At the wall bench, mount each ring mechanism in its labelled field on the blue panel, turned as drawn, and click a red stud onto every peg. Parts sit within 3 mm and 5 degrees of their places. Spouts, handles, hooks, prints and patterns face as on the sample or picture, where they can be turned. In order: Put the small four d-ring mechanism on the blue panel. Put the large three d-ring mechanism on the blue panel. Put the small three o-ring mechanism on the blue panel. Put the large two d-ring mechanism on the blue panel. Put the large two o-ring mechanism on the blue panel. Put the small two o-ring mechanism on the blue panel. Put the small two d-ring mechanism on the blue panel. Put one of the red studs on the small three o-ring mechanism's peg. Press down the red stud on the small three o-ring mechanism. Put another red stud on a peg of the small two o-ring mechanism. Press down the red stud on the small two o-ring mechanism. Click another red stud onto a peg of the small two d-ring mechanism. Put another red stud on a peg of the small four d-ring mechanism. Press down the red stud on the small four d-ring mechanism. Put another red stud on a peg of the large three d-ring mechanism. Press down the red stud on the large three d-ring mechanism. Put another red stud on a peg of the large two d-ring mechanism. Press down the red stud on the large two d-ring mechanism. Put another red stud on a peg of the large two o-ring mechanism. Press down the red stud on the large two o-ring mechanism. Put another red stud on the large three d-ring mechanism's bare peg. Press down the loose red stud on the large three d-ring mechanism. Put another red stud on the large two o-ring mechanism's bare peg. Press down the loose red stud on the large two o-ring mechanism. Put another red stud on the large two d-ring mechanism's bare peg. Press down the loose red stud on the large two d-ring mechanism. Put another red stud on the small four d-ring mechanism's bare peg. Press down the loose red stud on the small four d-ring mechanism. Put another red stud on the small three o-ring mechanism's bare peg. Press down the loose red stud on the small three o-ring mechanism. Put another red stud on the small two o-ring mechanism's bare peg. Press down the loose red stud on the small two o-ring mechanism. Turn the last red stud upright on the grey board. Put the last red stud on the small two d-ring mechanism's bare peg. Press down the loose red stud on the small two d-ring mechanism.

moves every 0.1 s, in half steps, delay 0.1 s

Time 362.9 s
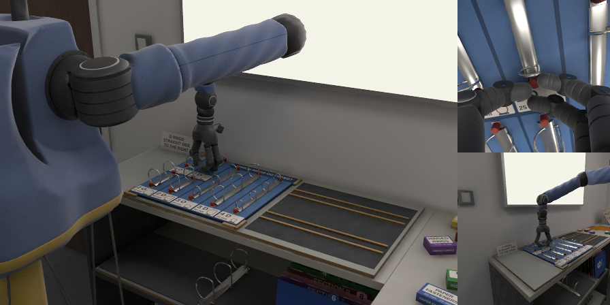C522 R476698707495600496562500422000t500487660i515514662m485502657e537565630

R497488500t500498500i500501500m500501500
R497482500t500497500i500503500m500503500
R490482502t500495500i500505500m500505500
R483488505t500494499i500506499m500512502
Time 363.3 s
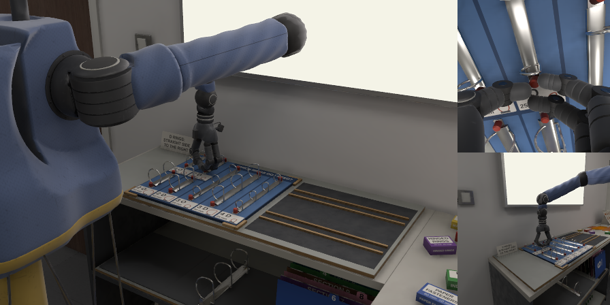C522 R476696708495600496562501421001t500485660i515515662m485503657e537565630

R478494508t500496499i500503499m500512503
R478500508i500500499
R485504506t500500499i500499499m500505501
R493508502
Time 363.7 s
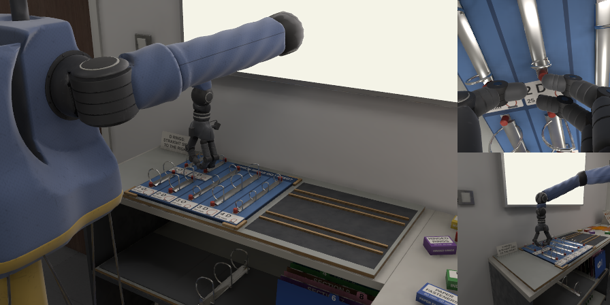C522 R473695709495600496562500421015t500480659i515519661m485515659e535564632

R498510499m500502501
R497510497
R497512497
R497516497
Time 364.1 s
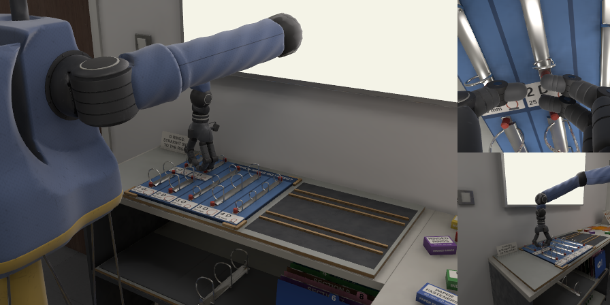C522 R472697709495600496561500421015t500480658i515518658m485518660e534566633

R496518499i500501503
R496520499i500502505
R496522499i500502506
R494524498500498503500i500502507
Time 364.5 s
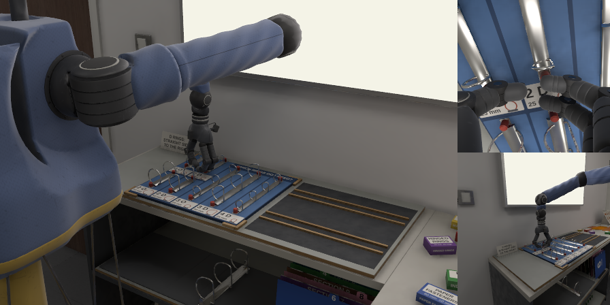C522 R472698709496600497561500421015t500480658i515517656m485518660e534566633

Ri500503509
Ri500504510
Ri500504511
Ri500505512
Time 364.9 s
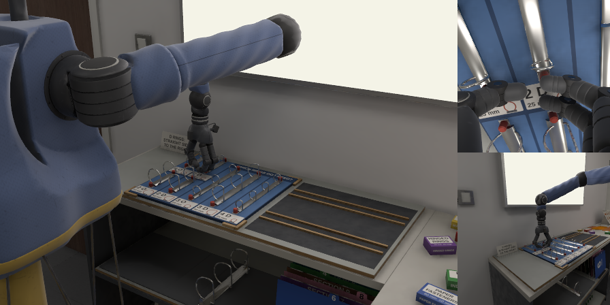C522 R473698709497600497562500421015t500480658i515516655m485518660e534566633

R494520501t500495500i500511512m500505500e505514497
R494508501t500487501i500523511m500514500e501504498
R494492501t500482505i500537517m500521508
R495468496t500482513i500545521m500521515
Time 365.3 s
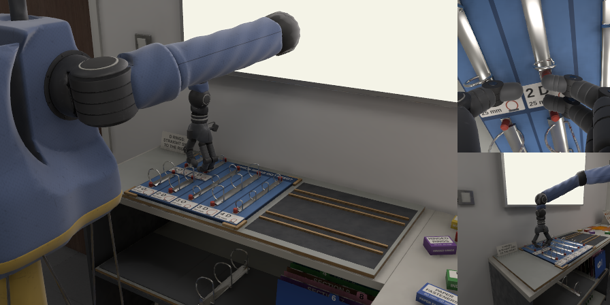C522 R472697710496600497562500421030t500471659i515520659m485527661e533565634

R494446485t500485514i500542518m500513513
R484428469t500491510i500521507m500507508
R471410459503500500500i500492499m500502503
R457414445i500485498
